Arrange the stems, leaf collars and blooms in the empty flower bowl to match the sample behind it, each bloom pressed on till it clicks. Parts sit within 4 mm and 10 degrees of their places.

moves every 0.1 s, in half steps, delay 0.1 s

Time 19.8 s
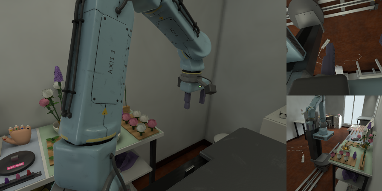C520 R539560389500600500581500559072e486473338

hold
B500497500
B500489500
B499479500
B499468500
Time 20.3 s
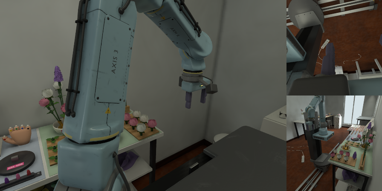C520 R540560390500600501581500559072e488473339

B499459500
B498450500
B498445500
B499440500
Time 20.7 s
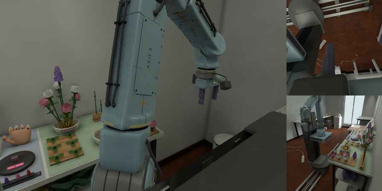C520 R557560401500600501581500559072e502473348

B499437500
B498436500
B498437500
B498438500
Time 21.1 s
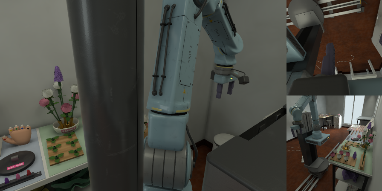C520 R580560417500600501581500559072e524473364

B498443500
B499449500
B499457500
B498465500
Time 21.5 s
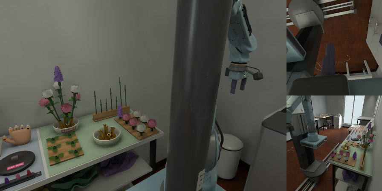C520 R598560430500600500581500559072e545473378

B499475500
B500485500
hold
hold
